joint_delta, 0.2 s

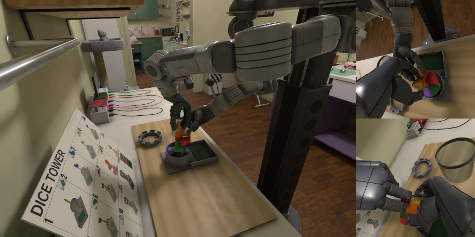R joints 32 -28 -62 107 -65 -50 144, 422 -25 129, 78 47 -42, 33 -87 -36, 35, tips 16 12 124, 15 81 126, 6 43 74, -10 40 66, -21 39 59. L joints 9 85 -99 67 111 -81 -96, 451 -1 166, 22 13 -97, 85 46 26, 31, tips 15 -23 124, 24 -69 125, 6 -70 125, -10 -41 61, -22 -40 55. Torso joints 632. Base. Camera 628 560 502, -27 -85 -46, -95 32 -4

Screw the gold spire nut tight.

R507504492493495489497485t487512498m500500500r500500500l500500499 L553512491563493609761501t500500500i500500500m500500500r500501505l501502503 T495 B500500500
